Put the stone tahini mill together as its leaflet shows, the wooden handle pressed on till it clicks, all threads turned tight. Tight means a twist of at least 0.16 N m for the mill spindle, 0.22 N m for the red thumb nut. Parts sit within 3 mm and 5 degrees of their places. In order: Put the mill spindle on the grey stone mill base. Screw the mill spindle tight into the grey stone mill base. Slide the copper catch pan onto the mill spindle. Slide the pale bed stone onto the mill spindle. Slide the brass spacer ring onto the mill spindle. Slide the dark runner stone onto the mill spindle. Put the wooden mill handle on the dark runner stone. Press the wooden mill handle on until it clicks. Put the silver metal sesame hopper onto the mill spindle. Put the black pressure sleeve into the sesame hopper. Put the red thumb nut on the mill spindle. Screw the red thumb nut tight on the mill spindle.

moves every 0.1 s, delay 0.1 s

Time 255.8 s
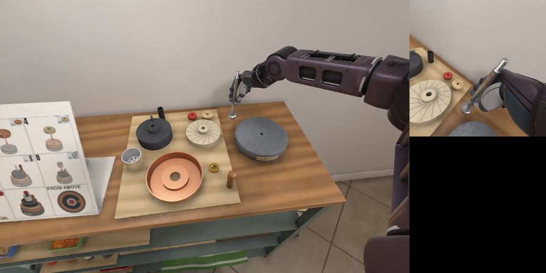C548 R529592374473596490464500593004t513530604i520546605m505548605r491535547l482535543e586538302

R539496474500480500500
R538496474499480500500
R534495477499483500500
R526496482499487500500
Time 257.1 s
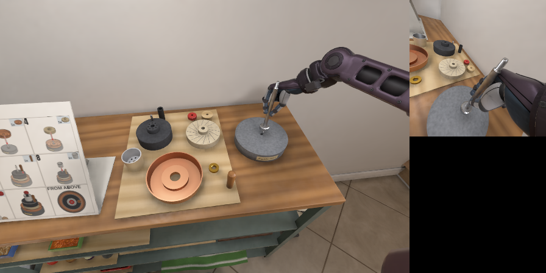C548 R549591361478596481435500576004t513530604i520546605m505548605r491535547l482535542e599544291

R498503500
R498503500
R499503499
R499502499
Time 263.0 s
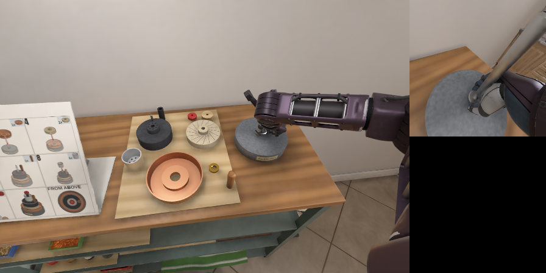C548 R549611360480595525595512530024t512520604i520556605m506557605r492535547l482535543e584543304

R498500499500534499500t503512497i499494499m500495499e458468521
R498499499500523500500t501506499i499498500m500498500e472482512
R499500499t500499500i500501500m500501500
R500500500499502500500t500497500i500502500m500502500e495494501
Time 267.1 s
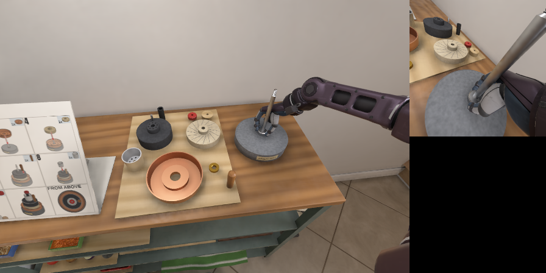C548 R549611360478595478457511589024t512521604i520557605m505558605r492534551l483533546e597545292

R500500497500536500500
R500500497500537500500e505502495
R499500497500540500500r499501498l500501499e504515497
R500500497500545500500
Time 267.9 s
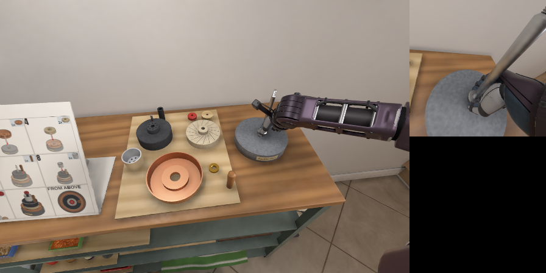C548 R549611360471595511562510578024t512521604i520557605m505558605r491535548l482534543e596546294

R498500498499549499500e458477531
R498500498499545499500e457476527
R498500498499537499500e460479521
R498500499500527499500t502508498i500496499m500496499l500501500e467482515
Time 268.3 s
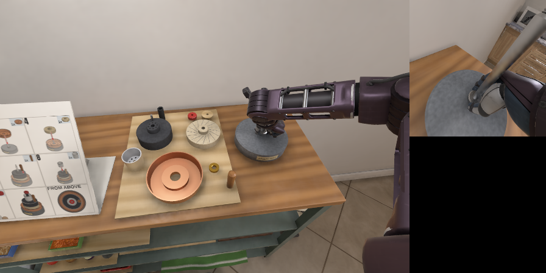C548 R549611360486595528598511515024t512521604i520557605m505558605r491535548l482534543e577536308

R499500499500515500500t500501500i500499500m500499500l500501500
R499500499499505500500t500498500i500502500m500502500l500499500e491494503
R499500499499499500500t500496500i500504500m500504500l500499500
R499500499500495500500t501494500i500509500m500508501r500500501l500499501
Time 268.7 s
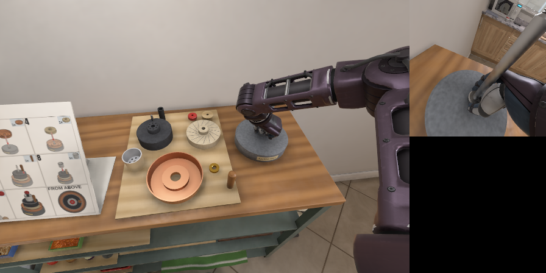C548 R549611360491595530599510497027t511518604i520557605m505558604r491535548l482534543e571533310

R500500499500488500500i500507500m500509501l501499503
R501499500500478500500m500510501r500499505
R501500500500467500500m500509501r500499504l501500505
R501501500500459500500m500508501e538509479
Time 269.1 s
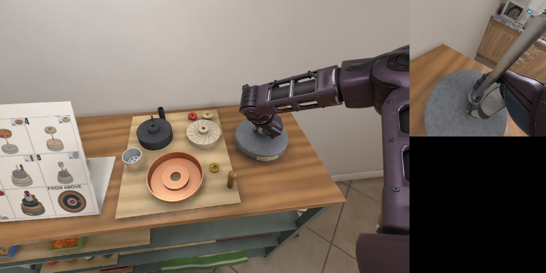C548 R549611360485595527598510519039t512513604i520565605m505565604r491534551l482533546e578532306

R500501500500453500500r500500502e546523473
R500501501500450501500m500505502r500500502e547530468
R501500502500448501500l500500501
R501501502501449500500r500500502
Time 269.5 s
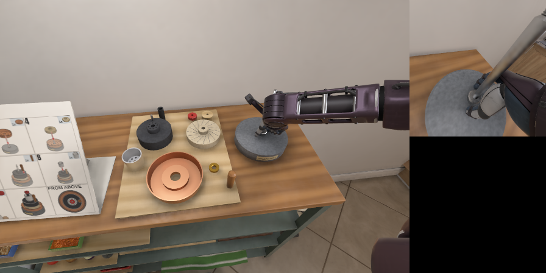C548 R549611360472595511565511575041t512513604i520565605m505567604r491534554l482533549e594540295

R499501502501452500500m501504502e517508483
R498502502500455501500
R499502502500458501500
R499502502500462501500m501503502
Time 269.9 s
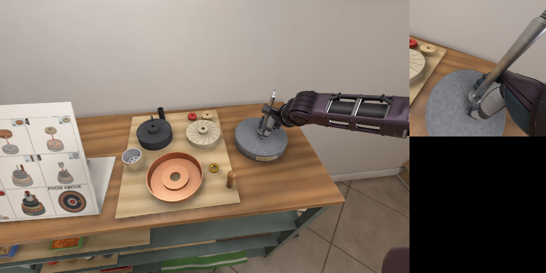C548 R549611360471595491505510599041t512513604i520565605m505567605r492534555l482533550e599542291

R498501502500464501500m501503502
R497501502500462501500
R496501501500458501500
R496501500500454501500m500503501
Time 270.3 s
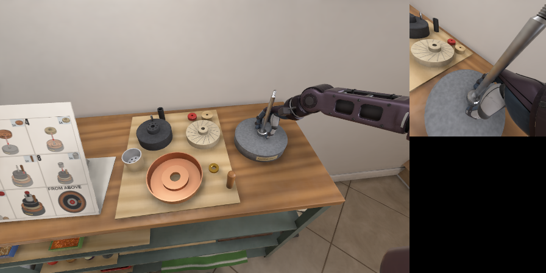C548 R550611361479595478454510588041t512513604i520565605m506567606r492534555l482533550e596548294

R495502500500450501500e469516527
R495501499499452501500m500503500
R495501499499460501500
R496501498499471500500t501505500i500495500m500495500
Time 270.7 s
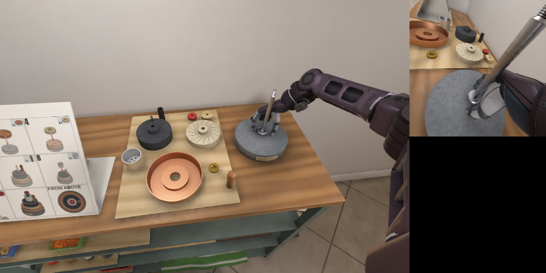C548 R549611360496595470410509542041t512513604i520565605m506567606r492534555l482533550e583553304

R497501498500483500500
R498500498499492500500t500505500i500495500
Rt500504500i500495500m500495500
Rt500504500i500495500m500494500
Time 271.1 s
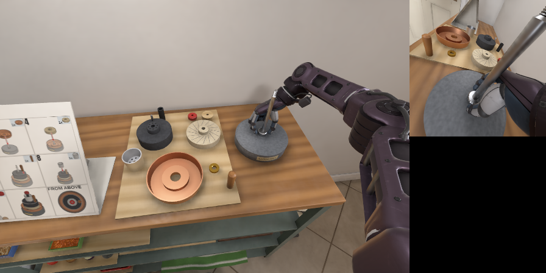C548 R549611360502595469403509521031t513518604i520560605m506562606r492534555l482533550e577554308

R499500498500500499500t500504500i500495500
Rt500499500i500499500m500494500
Rt500504499i499497499m499498499
R500500499500501500500t501510497i499495498m499496498r500500498l500500498
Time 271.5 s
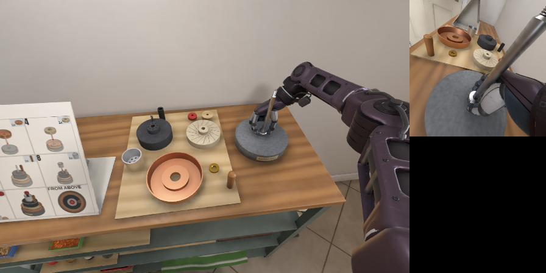C548 R549611360503595469403509521027t512518605i520557606m506558606r492534555l482533550e577554307

R500500499500508500500t502515496i499493498m499495497
R501500499500518500500m500494498r500500497l501500498
R502500499500532499500t501513497l501501498e534492477
R502500499500545499500r500500498
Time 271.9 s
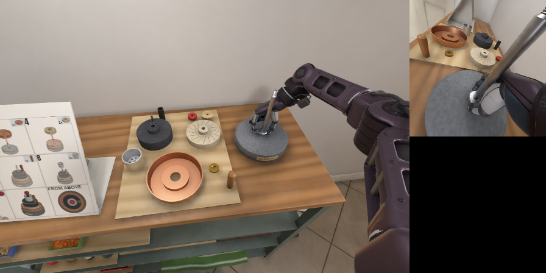C548 R549611360498595469408510537024t513521604i520557605m505558605r492534553l482533548e585553303

R502500498501551500500r500500498l500500498e539483469
R502500498501550500500
R502500498500545500500m499493498r500500498l500500498
R501500498500540500500
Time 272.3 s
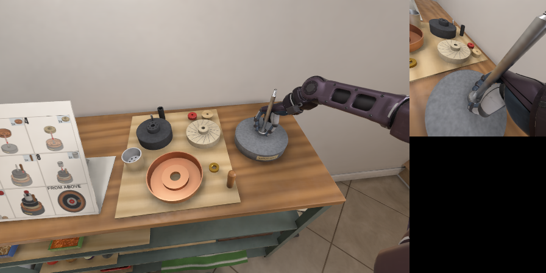C548 R549611360480595478452510587024t512521604i520557605m506558605r492534551l482533546e597545293

R500500497500535500500i499493498r500501498l500501498e507487491
R500501497500536500500e507500492
R500501497500539500500e506514495
R500500497500542500500t502512497r500501499l500501499
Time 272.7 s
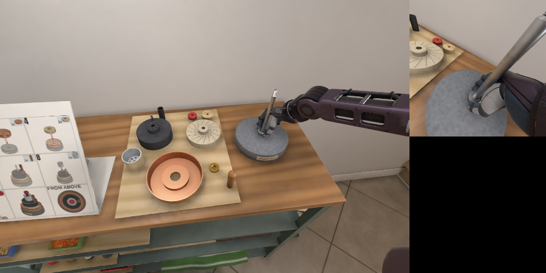C548 R549611360471595491502510600024t512521604i520556605m505558605r492534549l482534544e600544290

R500500497500547500500
R499500497500551500500
R499500497500554500500
R498500497500553500500r500501499
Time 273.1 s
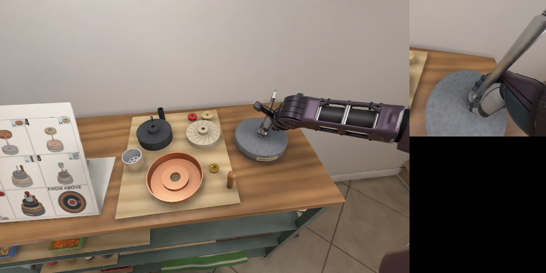C548 R549612360471595512563510577024t512521604i521557605m505558605r492535548l482535543e594548295

R498500497500550499500
R497501497499546499500e451457533
R498500498499539499500e453459526
R498499498500532500500t502510498i499495499m500495499e462474517
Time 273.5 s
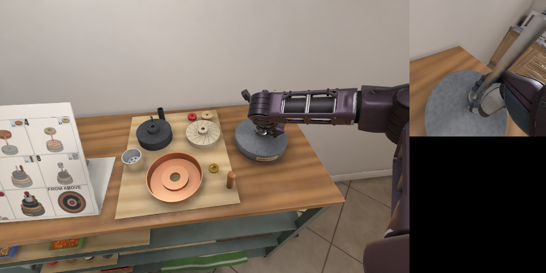C548 R549611360486595527598509520024t512521604i521556605m505558604r492536547l482535543e577537307

R499499498500520500500t501504500i499498500m500498500e475485510
Rt500499500i500501500m500501500
Rt500497500i500503500m500503500
R499500499500497500500t500496500i500505500m500505500e500497499
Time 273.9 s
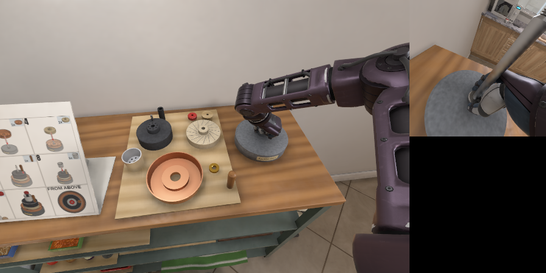C548 R549611360493595530600509496027t512519604i520557605m505559605r492536547l482535543e571533310

R499500499500490500500t500494500i500507500m500507500r500500501l500500502e504495497
R500500499500482500500t500496500m500508501r500498505l500498504
R501500500500472500500m500508501r500499504l501497504
R502500500500463500500m500506501r500497504l501498504e534504482
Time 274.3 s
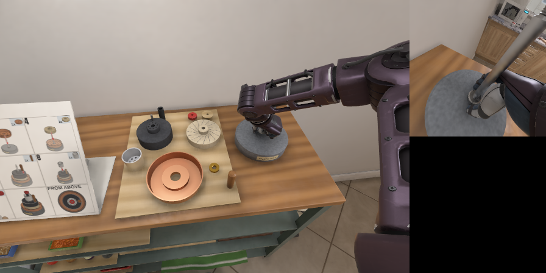C548 R549611360488595528599509514038t512514604i521564605m505564604r492535550l481534546e575531307

R501500500500455501500m500506501r500498503l500500502e547518474
R500500501500451501500i499500500l500500502e550530469
R501501501500449500500m500504501r500500502e543528468
R501501502501447500500e534520470
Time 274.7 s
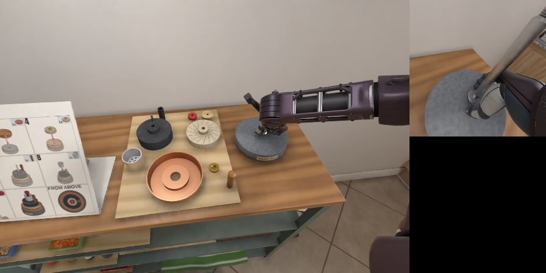C548 R549611360473595514571510570040t512514604i520565605m505567604r492533553l482533549e593540297

R500500502501450501500m500503502l500500501
R499501502500454501500r500501501
R499501502500458501500
R499501502500461501500m501502502
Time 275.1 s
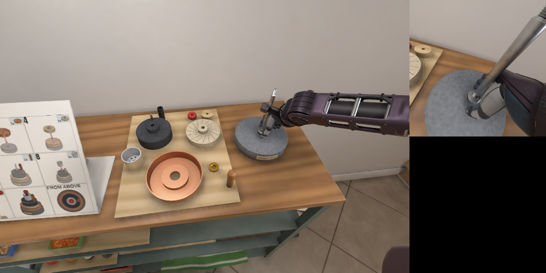C548 R549610360471595494511510599040t512513604i520565605m505567605r492533555l482533550e598540291

R499501502500464501500
R498501502500463500500
R497501501500461500500
R496501501500457501500
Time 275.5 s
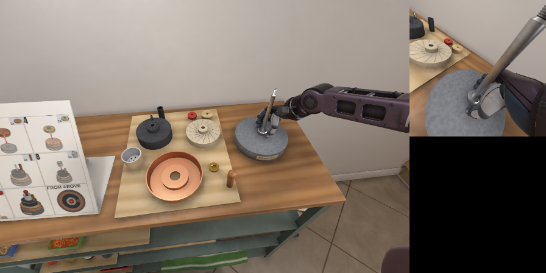C548 R549610360478596480460510591039t512513604i520565605m506566606r492534555l482533550e597545293

R496501500500453502500
R496501500499450501500
R495501499499456501500
R495501498499465501500t500505500i500496500m500496500
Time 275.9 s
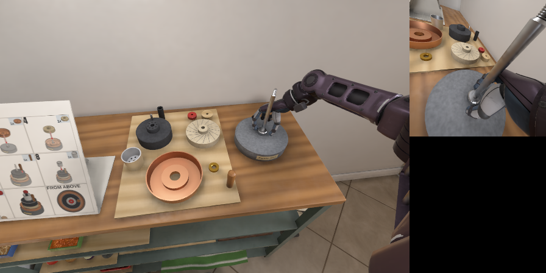C548 R549610361492595471417509555040t512513604i520565605m506566606r492534555l482533550e589551300

R497501498500478501500i500495500m500494500e475504516
R499501498500489500500
R500500498500495499500t500504500i500495500m500494500
Rt500504500i500495500m500494499
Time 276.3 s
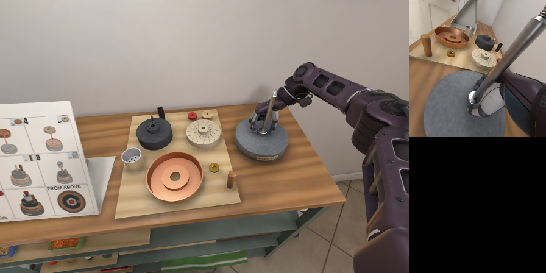C548 R549611360501595470403508522030t512518604i520560605m506561606r492534555l482533550e578554307

Ri500495500m500494500
Rt501500500i500499500m500499500
Rt501505499i500498499m499497499
R500500499500504500500t501511498i500496499m499495498r500500498l501500498
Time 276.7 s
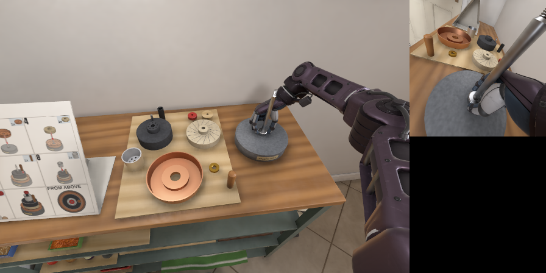C548 R549611360502595470403508521026t513519605i520557605m506559606r492534555l482533550e578554307

R500500499500513500500t501514496i499494498m499493497
R501500499500525500500t501513497r500500497
R501500499500539499500t501513497i499493499m500492498l501500498
R502499498500548500500m500493498r500500498e539484470
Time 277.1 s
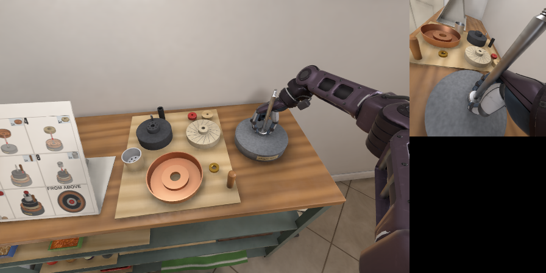C548 R549611360495595470411509544024t513521604i520557605m505558605r492534553l483533548e584553304

R502500498500550500500r500500498l500500498
R501500498500547500500i499493498r500500498l500500498
R501500498500543500500
R500500497500538500500r500500498l500500498
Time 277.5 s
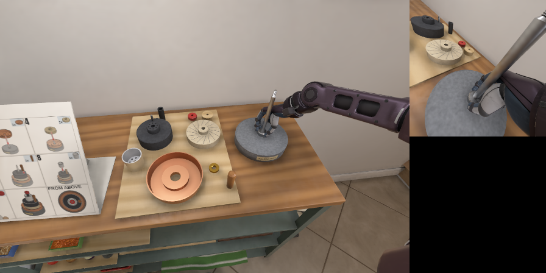C548 R549611360476595481465509593024t512521604i520556605m505558605r492534550l483533545e598545292

R500500497500535500500e506495493
R499500497500537500500e508513492
R500500497500542500500t503513497r499501499l500501499
R500500497500547500500
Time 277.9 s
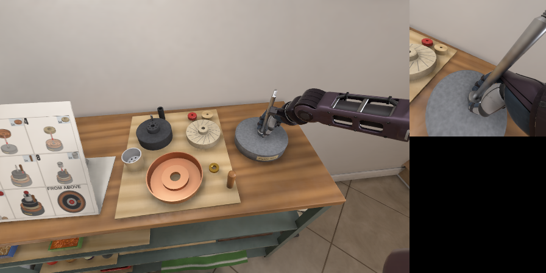C548 R549611360470595496517509598024t512521604i520557605m505558605r492534549l482533544e600546289

R499500497500550499500
R498500497500553499500e478501524
R498500497500553499500r500501499l500501499
R498500497500551499500
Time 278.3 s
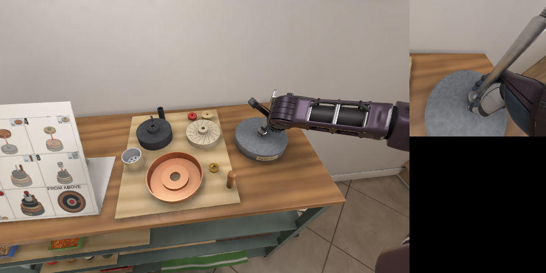C548 R549611360475595518578509562024t512521604i520556605m505558605r491535548l482534543e592547297

R497501498499548500500
R497500498499543499500e449459530
R498500498499537499500e452465523
R498499499500525499500t501507498i499496499m500497499e467480513
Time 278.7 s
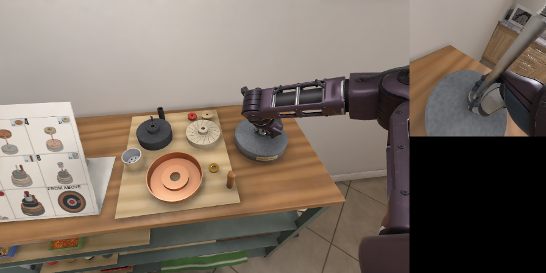C548 R549611360490595529599508507024t512521604i520556605m505558605r492535547l482535543e574535308

R499500499499512500500t500501500i500500501m500499500
R499500499499503500500t500498500i500502500m500502500e493495502
Rt501496500i500504500m500504500
R499500499500494500500t501493500i500508499m500508500r500500501l500500501
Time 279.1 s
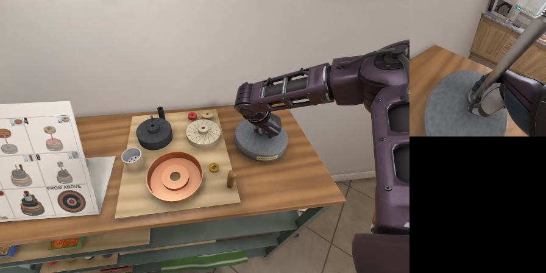C548 R549611360493595530600508497028t512518604i520558606m505559605r492535547l482535543e570532310

R500500499500486500500m500509501r500498503l500498504
R501499499500476500500t500496500m500509501r500499505l500499503
R501500499500465500500t500499500m500508501l501498503e530503485
R501500500500457500500r500500502l501499504e544515477
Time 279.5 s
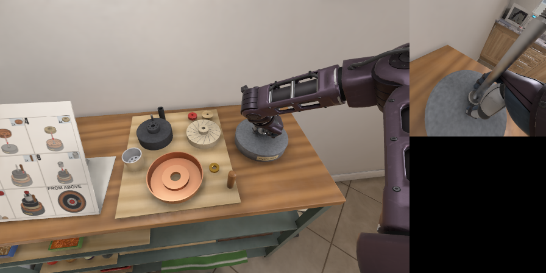C548 R549611360484595525596508528040t512513604i520565605m505566604r492534551l482533546e577531306

R501501500500452500500m500505501r500500502e551528470
R501501501500449500500e549531466
R501500502500448501500r500500502
R500500502501450501500r500500502l500500501
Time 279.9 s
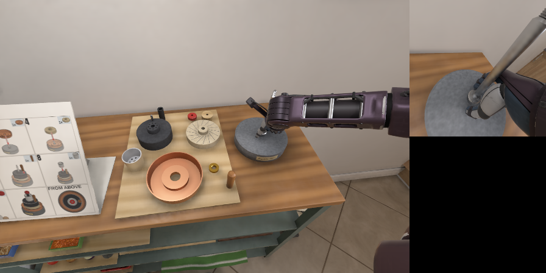C548 R549612360472596508554509583042t512513604i520565605m505569605r492534554l482532549e595542295

R499501501501453501500m500502501
R499501501500457501500m500501501
R499501502500461501500m500500502
R499501503500465501500e500506500
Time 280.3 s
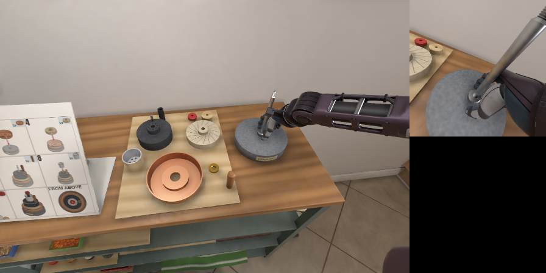C548 R549612360471595492502509600041t512513604i520565605m505568605r492534555l482532550e598541291

R499501502500467500500m500501502
R498501501500464500500
R497501501500460501500m501503501
R496501501499456502500m501503501
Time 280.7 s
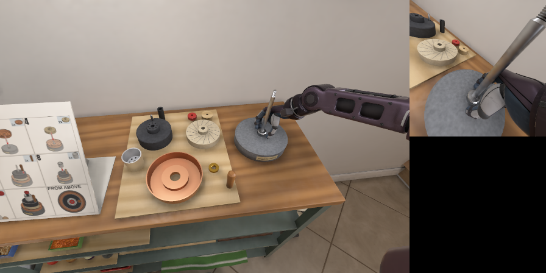C548 R550611361480596479448508585040t512513604i520565605m505566606r492534555l482532550e597547293

R495501500499451501500
R495501500499451501500
R495501499499459501500m500503501
R495501498499471501500t500505500i500495500m500495500
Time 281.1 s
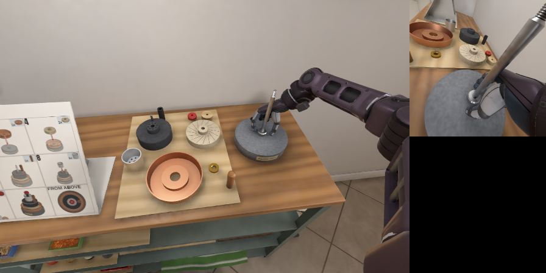C548 R549611361496595470408508538040t512513604i520565605m506566606r492534555l482532550e584554303

R497500497499483500500
R498500497499491500500t500505500m500494500
R499500498t500504500i500496500m500494500
R499500499500499500500t500504500i500496501m500494500
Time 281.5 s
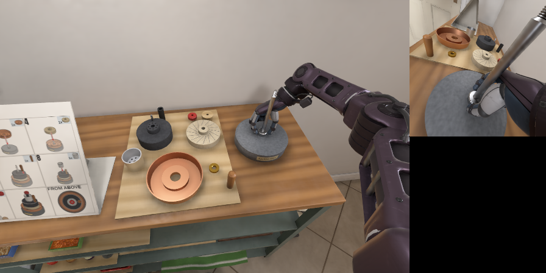C548 R549611360500595470403507521029t512518605i520560605m506560606r492534555l482532550e578555307

Rt500504500m500494500
Rt500499500i500495500m500500499
R500500498500501500500i500493500
R500500498500507500500t500504499i499497499m500497499e509494496
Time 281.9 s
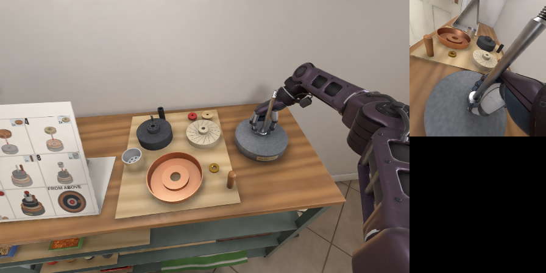C548 R549611360500595470403507522027t512518605i521556606m506559605r492534555l482532550e578555307

R500500499500516500500t501510498i499495498m499494499r500500499l500501499
R502499499500532499500t501515497i498493497m499492498r500500497l501500498
R502500499500546499500t502515497m499492498
R503500498500551500500l501500498
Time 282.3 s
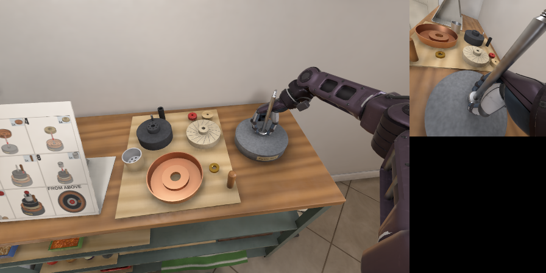C548 R549611360489595472419509559024t512520604i520555605m505557605r492534553l483533548e590551299

R502500498500549500500i499492498r500500498l501500498
R502500498500545500500r500500498
R501500498500540500500r500500498l500500498e509476489
R501500497500536500500e505484494
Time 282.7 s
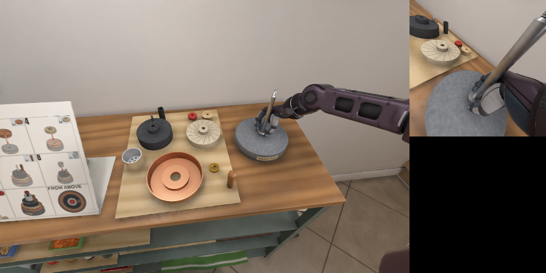C548 R549611360475595484470508595024t512521605i521556605m505558605r492534551l483533546e598544291

R500501496500535500500r500500498l500500498e506498493
R500501496500539500500e505509495
R500500496500544500500
R500500497500549500500m499491497r500501498l500501499
